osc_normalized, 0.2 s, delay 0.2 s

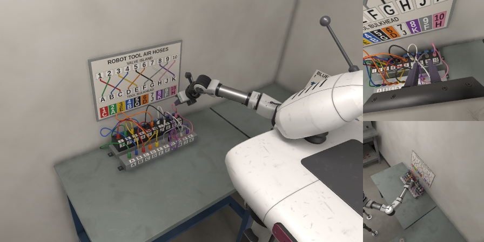R 913 -53 238, 64 12 -76, 17 -99 -1, 24. Base. Camera -145 543 1025, 69 -40 -60, -46 -88 6

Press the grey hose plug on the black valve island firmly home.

[0.007, 0.001, -0.004, 0.000, 0.000, 0.000, 0.56, 0.000, 0.000, 0.000]
